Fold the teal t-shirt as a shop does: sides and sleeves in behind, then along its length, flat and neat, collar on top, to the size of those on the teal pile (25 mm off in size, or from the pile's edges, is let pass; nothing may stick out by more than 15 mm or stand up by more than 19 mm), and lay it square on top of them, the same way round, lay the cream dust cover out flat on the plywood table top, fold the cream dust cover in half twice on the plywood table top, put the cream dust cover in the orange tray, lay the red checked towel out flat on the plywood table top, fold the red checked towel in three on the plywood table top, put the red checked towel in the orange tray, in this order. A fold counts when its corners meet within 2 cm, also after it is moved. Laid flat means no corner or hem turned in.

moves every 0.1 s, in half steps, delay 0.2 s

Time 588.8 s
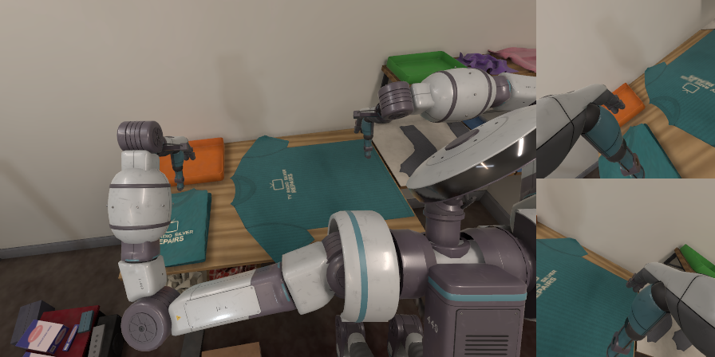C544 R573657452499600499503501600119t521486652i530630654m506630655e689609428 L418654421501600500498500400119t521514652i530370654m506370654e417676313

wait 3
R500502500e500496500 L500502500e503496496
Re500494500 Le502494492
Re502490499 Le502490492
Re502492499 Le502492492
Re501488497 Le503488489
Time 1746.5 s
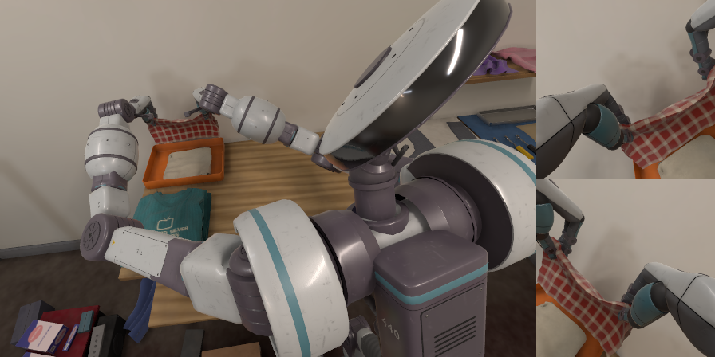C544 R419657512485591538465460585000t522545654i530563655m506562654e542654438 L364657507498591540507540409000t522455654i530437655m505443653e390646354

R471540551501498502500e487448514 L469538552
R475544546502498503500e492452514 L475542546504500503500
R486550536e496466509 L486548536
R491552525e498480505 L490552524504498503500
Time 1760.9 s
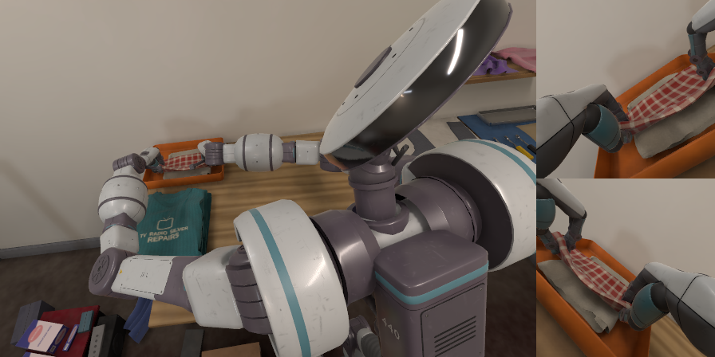C544 R415709493489596527464471588024t522536653i530579655m506582655e547659438 L360709487498595530507530405023t521463653i529421656m505419655e392664336

hold
Li500501500
Ri500499500 Lt500499500
hold
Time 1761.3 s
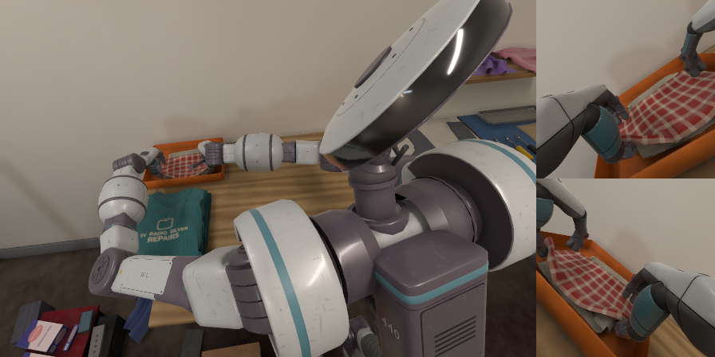C544 R415709492489596527464471588050t521522654i530593654m506593655e547659438 L360709487498595530507530405050t522477653i530407654m506407655e392664336

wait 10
R501498497 L501500497497500499500
R500498496 L500498496
R501498493497500499500 L501496493497500499500
R501498493496500497500 L501496493496500500500
R501496493 L500498491
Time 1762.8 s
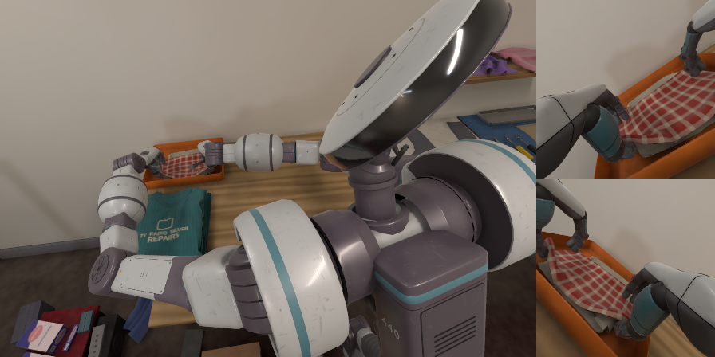C544 R416709492489596527464471588050t521522654i530593654m506593655e548659438 L360709486498596529507529405050t522477653i530407654m506407655e391664336

R500496491497500499500 L500496491496502500500
R500496491497500499500 L501498490
R500496491496500497500 L501496493496500500500
R501496493 L501498493
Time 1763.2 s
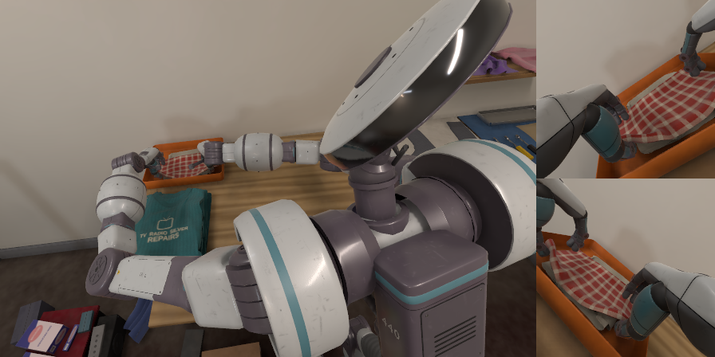C544 R416708490490596525463473589050t521522654i530593654m506593655e547658438 L361708484498597526507526404050t522477653i530407654m506407655e390663335

R500496496497500499500 L502496495497500499500
R501498497 L502498495
Le495492498
hold
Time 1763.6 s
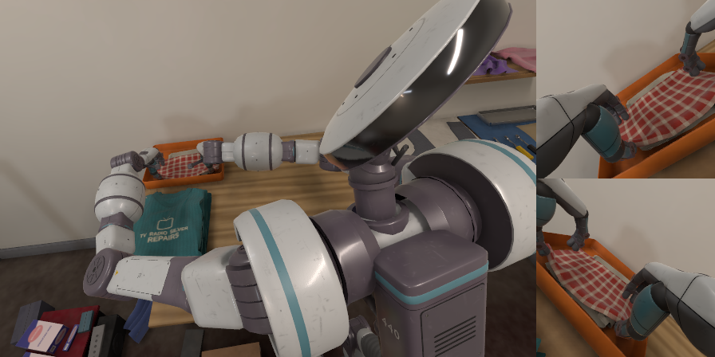C544 R416707489491597523463475590050t521522654i530593654m506593655e547658438 L361707483498597524507524403050t522477653i530407654m506407655e390662335

hold
hold
R500498496497502499500 L501498497498500501500
R500494491 L501494493496500500500
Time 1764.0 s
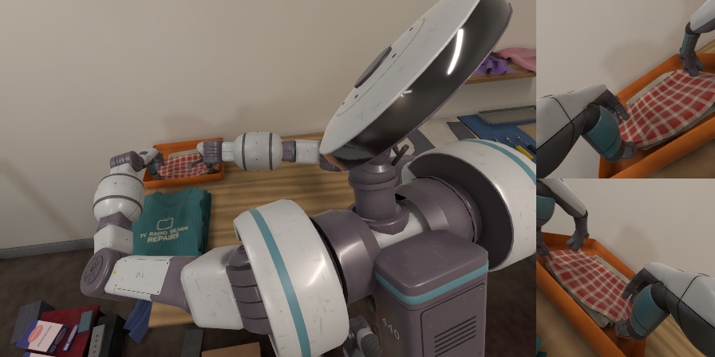C544 R416707489491597523463475590050t521522654i530593654m506593655e547658438 L361707482499597524507524403050t522477653i530407654m506407655e389661334

R499486487496500497500 L500488488496500500500
R501482486494500497500 L501482486496500500500
R502472487 L502474487496500500500
R502468492 L502466492496500500500
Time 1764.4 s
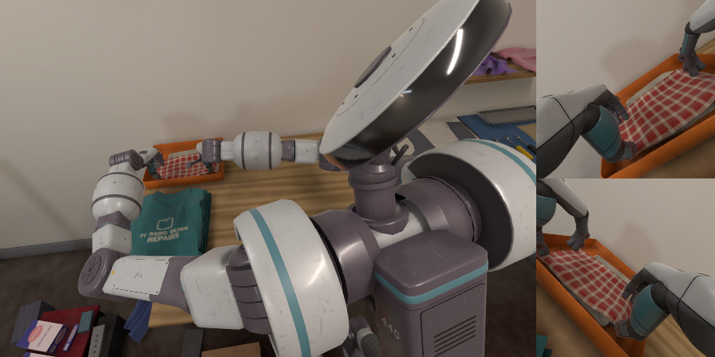C544 R416705486492598520463479590050t521522654i530593654m506593655e547657438 L361705480498598521507521403050t522477653i530407654m506407655e388660333

R501464497497500499500 L501462497
R499464503e496476509 L500464500497500499500
R498464508497500499500 L498464508
R499464514499500498500 L497464515497500499500
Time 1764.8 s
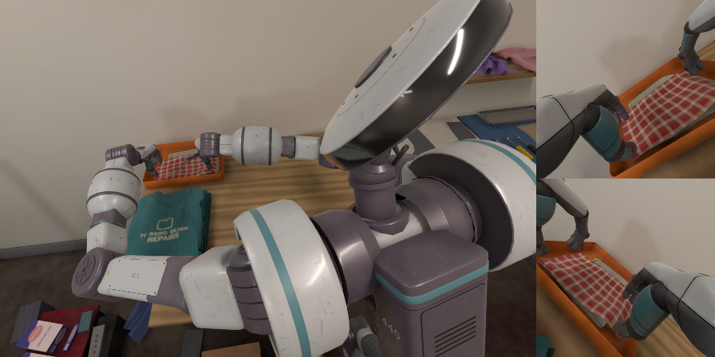C544 R416698485492598518463481591050t521522654i530593654m506593655e547654439 L361698479498598519507519402050t522477653i530407654m506407655e387657333

R497468520 L498466522
R497468527499500498500 L499468526
R496472530 L498472529
R498476529 L496478530498500501500
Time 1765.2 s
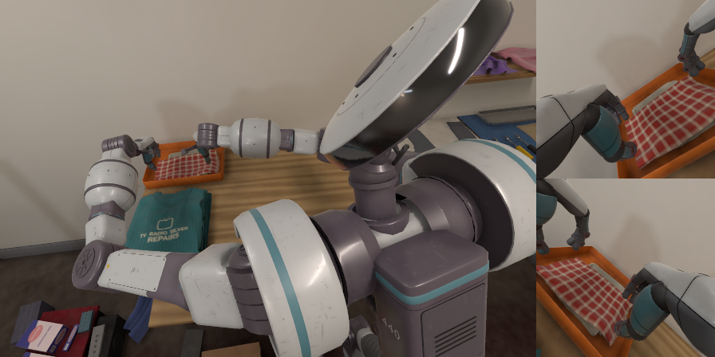C544 R416691489494598517463482591050t521522654i530593654m506593655e545650441 L361691483499598518507518402050t522477653i530407654m506407655e387654338

R498484529 L496484530
R497488531 L496488530
R498490533 L496492530
R496490534498500501500e490482503 L498492533
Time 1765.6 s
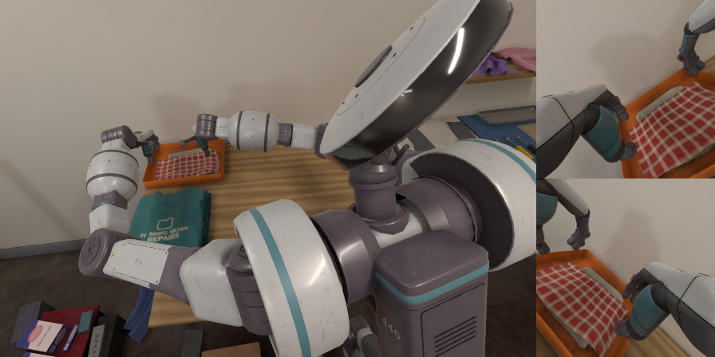C544 R415688495494598516463482591050t521522654i530593654m506593655e543647441 L360688489498599517507517402050t522477653i530407654m506407655e389652345

R496492534e489480504 L497492536
R496494537 L496494539
R496496534 L495496535
R498496533 L495498532
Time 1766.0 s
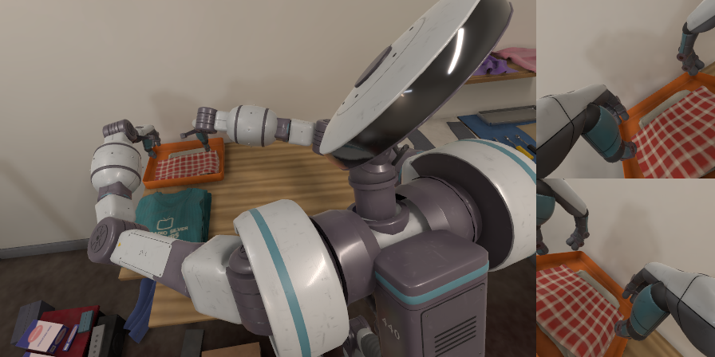C544 R414686502494599515463483591050t521522654i530593654m506593655e541644442 L359686496499599517507517402050t522477653i530407654m506407655e392650354

R499498526 L496498525
R498500517 L499498519
R498498508
R499500503
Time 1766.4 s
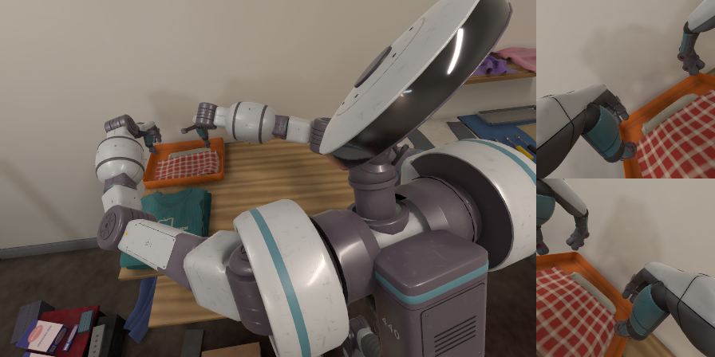C544 R414686507494599515463483591050t521522654i530593654m506593655e539642441 L359686502499599517507517402050t522477653i530407654m506407655e395648360

hold
hold
R508502502 L493500495
R518502504 L483498486502500499500
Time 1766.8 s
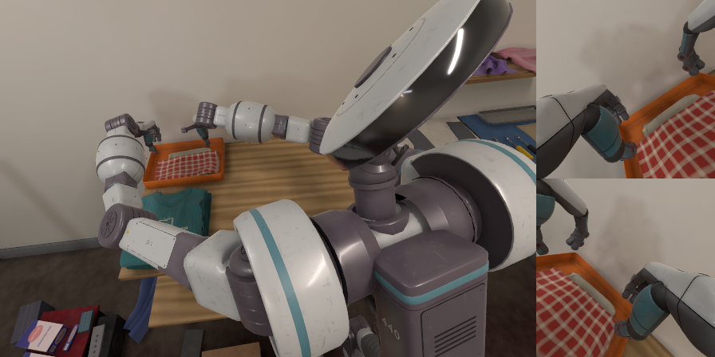C544 R414686508493599516463483591050t521522654i530593654m506593655e539642441 L359686502498599517507517402050t522477653i530407654m506407655e395648360

R531504506502498499500 L468498476503498498500
R539504508502496499500 L459496468504498500500
R549506509500496500500 L450494459505498502500e477496463
R557506512498494501500 L445494455505500502500
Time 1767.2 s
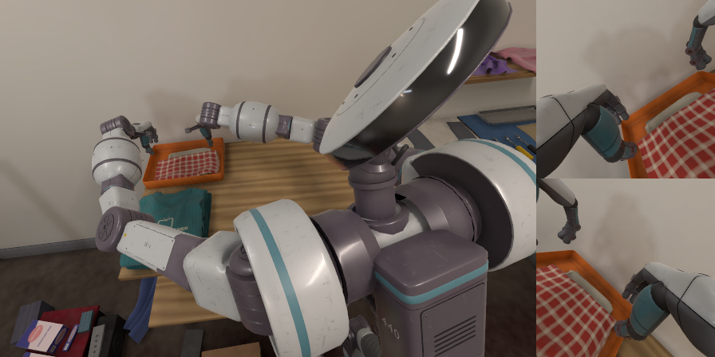C544 R419686509494598517462482591050t521522654i530593654m506593655e545644443 L353685498499598519508519402050t522477653i530407654m506407655e393649357

R560508512e566508520 L441494453505500502500
R560510512499494498500 L441496453506498499500
R557508512499494498500 L440494454506498499500
R557510512499494498500 L440496454506498499500
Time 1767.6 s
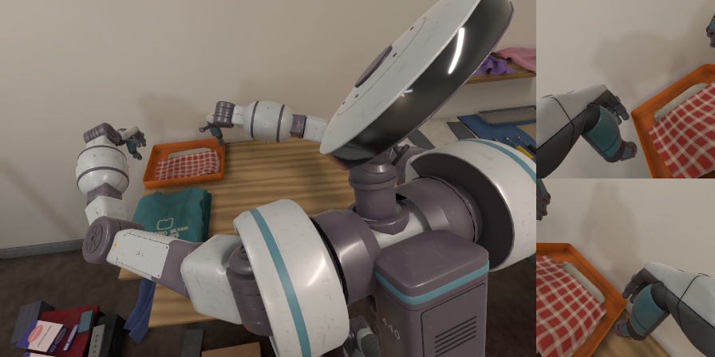C544 R431688511493598516458482589050t521522654i530593654m506593655e558646447 L342684489498597523508523403050t522477653i530407654m506407655e389648348

R557508512500494500500 L441496453505498502500
R560508512e564506512 L442494454505498502500
R560508512498496501500e563502510 L441494453505500502500
R560508512497494499500 L442496454506500499500
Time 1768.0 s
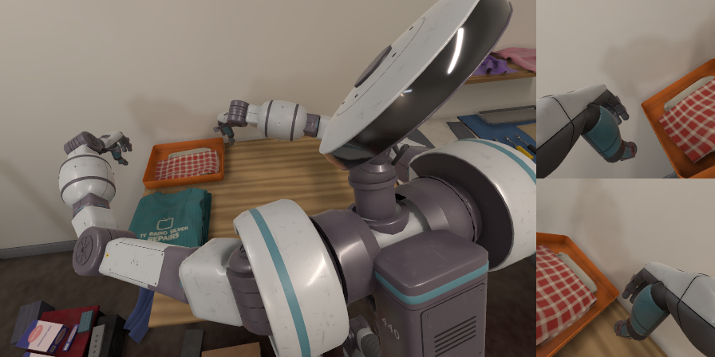C544 R442689514492598517455482587050t521522654i530593654m506593655e571648449 L330683479497596527509527404050t522477653i530407654m506407655e386649342

R558506513499494498500 L440494454506498499500
R557510512500494500500 L442496454505498502500
R552506510500496500500 L447494459505498502500
R546506509500496500500 L454496464
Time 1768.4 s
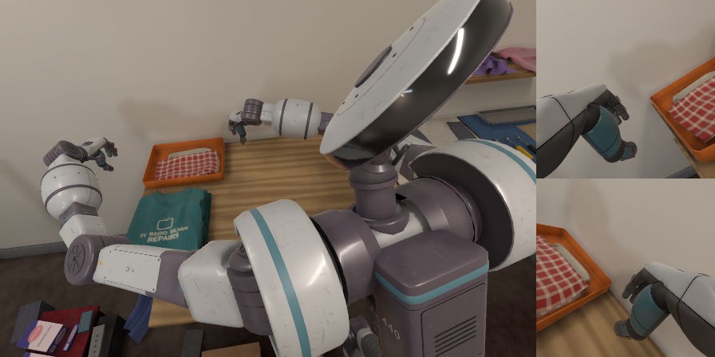C544 R454691516492598516451482586050t521522654i530593654m506593655e583649450 L318682470497595531510531406050t522477653i530407654m506407655e384648337

R534504508 L464496472503498501500
R524506505498498501500 L473498481
R514502504 L488500491
R504502500499498498500 L495502496500500500500
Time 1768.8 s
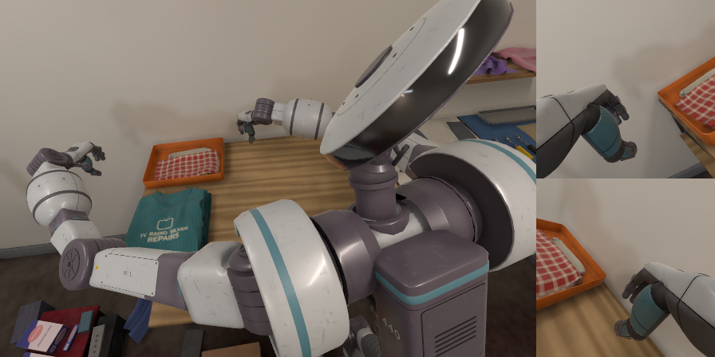C544 R462692518491598516450482585050t521522654i530593654m506593655e590651450 L310681464496594534510534406050t522477653i530407654m506407655e383647335

R500500500e500492504
Re499492503 Le496494497
hold
hold
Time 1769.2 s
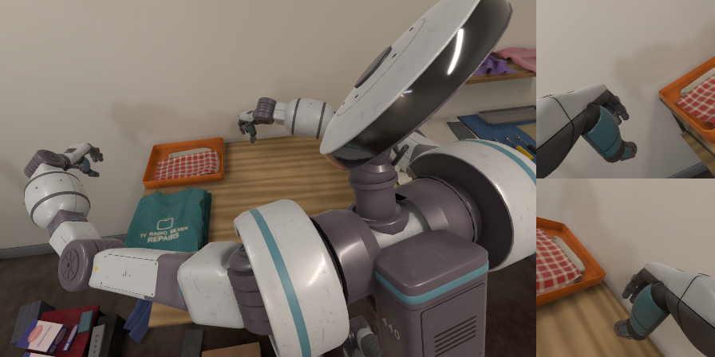C544 R462692518492598515449482584050t521522654i530593654m506593655e591650451 L310681463497594534510534406050t522477653i530407654m506407655e383647335

R498496488t500499500i500502501m500502500 L509496495t500502500i500498500m500498500
R493490474t500495500i500505501m500505500 L515492489t500505500i500495500m500495500
R487480457t500492500i500508500m500508500 L525486479497500499500t500509500i500491500m500492500
R484474443500498500500t500489500i500510500m500510500 L533482472495498498500t500511500i500490500m500490500
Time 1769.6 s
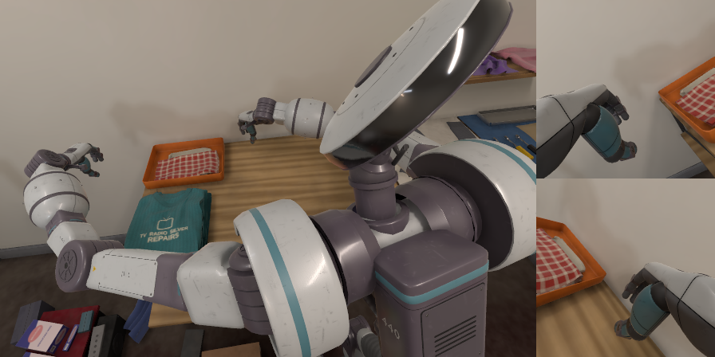C544 R462691516491598515449483584053t521521654i530595655m506595655e591650450 L311680463496594533510534406054t521479653i530405654m506405655e382647332

R480468428t500489500i500511500m500511500e499492503 L543478467495498498500t500511500i500489500m500489499
R479466422497498499500t500488500i500511500m500511500 L547474462495498498500t500511500i500489500m500489500
R477462419497496499500t500489500i500511500m500511500 L549474461495498498500t500511500i500489500m500489500
R478462416t500490500i500510500m500510500 L549474461494498497500t500510500i500490500m500490500
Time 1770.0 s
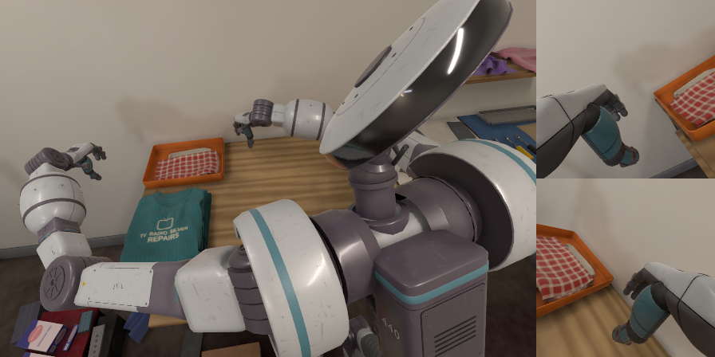C544 R458685503491598515448482584080t521508654i530608655m506608655e591649451 L319676456496595530512530405080t521492653i530392655m506392654e379647319

R478462416e484492504 L549476461494498497500t500507500i500494500
R477464419497498499500e480488505 L549474461494498497500
R477462419497496499500 L549476461494500497500
R477460419 L549474461494500497500
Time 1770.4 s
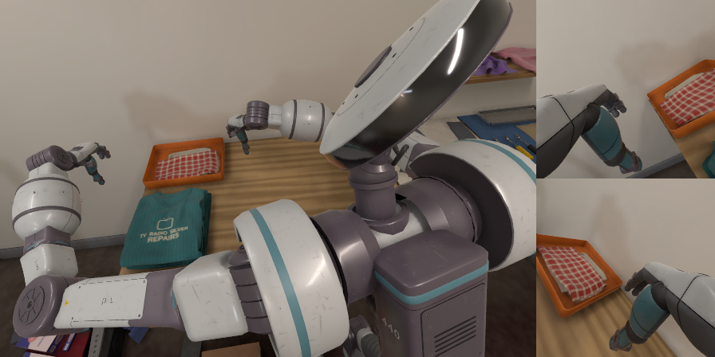C544 R454677485491599514447483583099t521498654i530618655m506618655e588648451 L329671448496597526515526405100t521502653i530382655m506382654e377643306

R477464419499498498500 L549474461495498498500
R477464419499498498500e464488502 L548474459495498498500
R477462419497498499500e463484503 L548474459494498497500
R478462416497496499500e460486502 L549474461492498498500
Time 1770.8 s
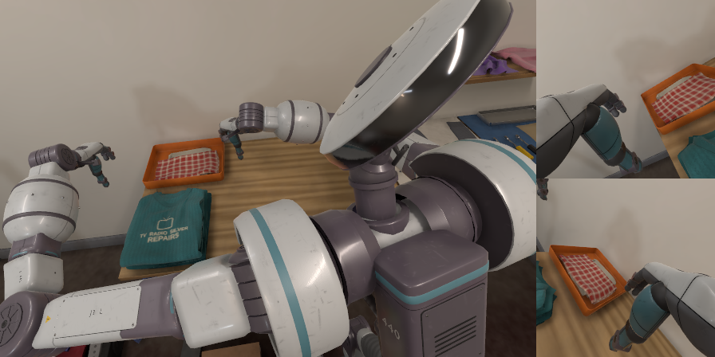C544 R449670469491599514445484582099t521498654i530618655m506618655e582647451 L339665440496597522516522404100t521502653i530382655m506382654e375637295

R478464416e456488499 L549474461492498498500e494458457
R478464420499498498500 L547474462494498497500
R479466427499498498500 L542476465495498498500
R482472435 L538482470495500498500
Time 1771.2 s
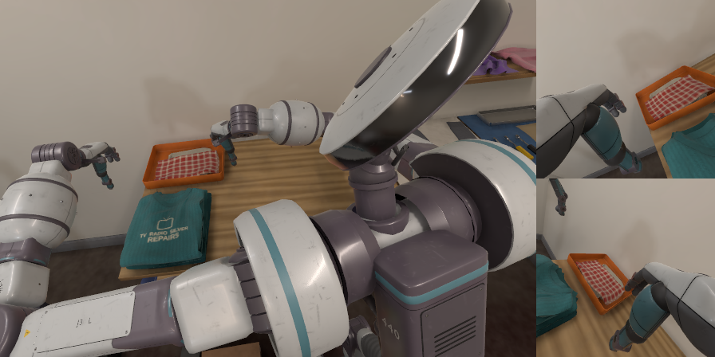C544 R445662452491599513443484581099t521498654i530618655m506618655e574644451 L348660432497598517518518403100t521502653i530382655m506382654e374628286

R485478453497498499500 L528486477496500497500
R490484466 L521490484496500497500
R495492482 L511494491
hold
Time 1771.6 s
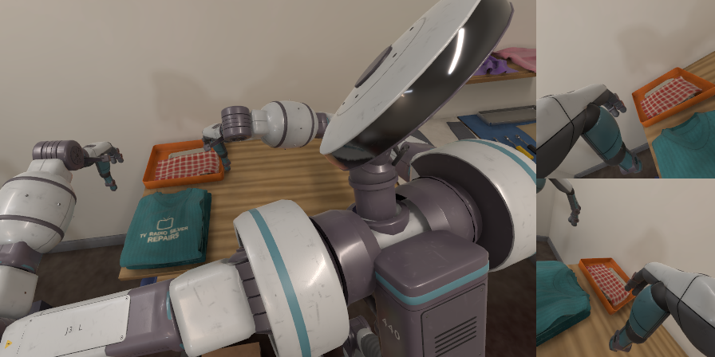C544 R442657441491599511442486580099t521498654i530618655m506618655e567643450 L355657426497599514519515403100t521502653i530382655m506382654e374623281

hold
hold
hold
hold
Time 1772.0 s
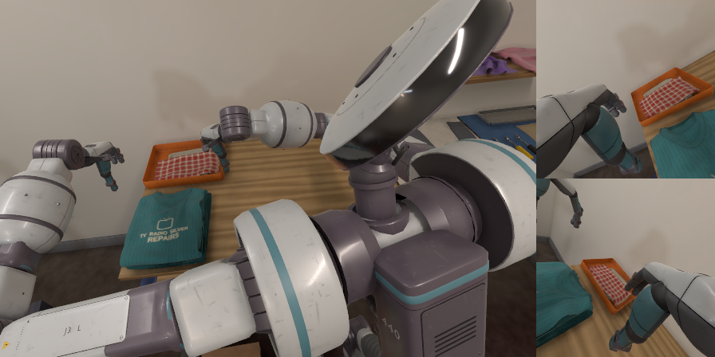C544 R442657440491599511442486580099t521498654i530618655m506618655e566643450 L355657426498599514519514403100t521502653i530382655m506382654e374623281

hold
hold
hold
hold
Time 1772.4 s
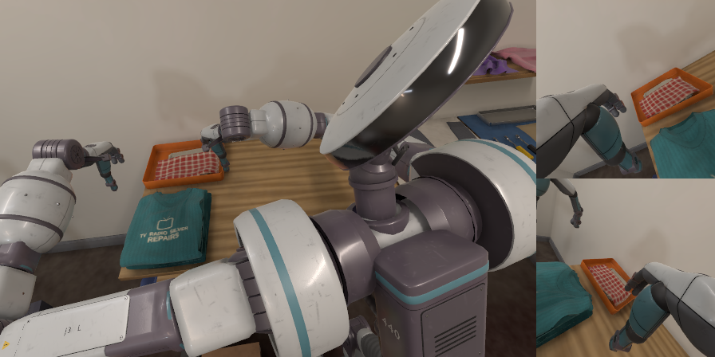C544 R442657440491599511442486580099t521498654i530618655m506618655e566643450 L355656426498599514519514403100t521502653i530382655m506382654e374623281

hold
hold
hold
hold
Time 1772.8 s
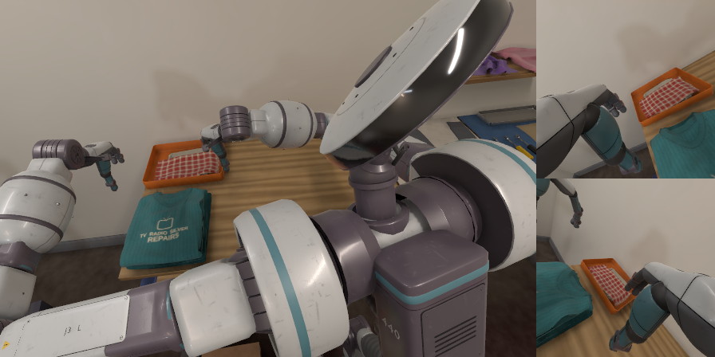C544 R442657440491599511442486580099t521498654i530618655m506618655e566643450 L355657426498599514519514403100t521502653i530382655m506382654e374623281

done
